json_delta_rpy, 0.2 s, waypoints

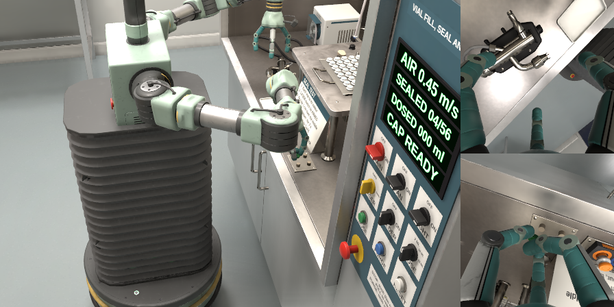R 462 -228 58, 18 -19 -97, 28 95 -13, 15, tips 0 -13 146, -11 -6 125, -17 13 147. L 533 295 146, -7 -23 -97, -28 -93 24, 121, tips 0 68 147, 59 -34 147, -59 -34 147. Base. Camera -28 -1459 1093, 18 76 -62, 98 -22 1

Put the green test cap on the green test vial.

{"right": {"position": {"x": -3.2, "y": -9.2, "z": 6.4}, "rotation": {"roll": 7.8, "pitch": 7.3, "yaw": 0.5}, "grip": 0.01, "thumb": {"thumb_x": 0.0, "thumb_y": 5.2, "thumb_z": -2.4}, "index": {"index_x": -0.2, "index_y": 0.0, "index_z": -0.2}, "middle": {"middle_x": 4.7, "middle_y": -5.6, "middle_z": -2.8}}, "left": {"position": {"x": 0.0, "y": 0.3, "z": 0.1}, "thumb": {"thumb_x": 0.0, "thumb_y": 0.2, "thumb_z": -0.7}, "index": {"index_x": 0.3, "index_y": 0.8, "index_z": 0.1}, "middle": {"middle_x": -0.1, "middle_y": -0.4, "middle_z": -0.1}}, "base": {"forward": 0.0, "left": -0.1, "turn_left": 0.0}}
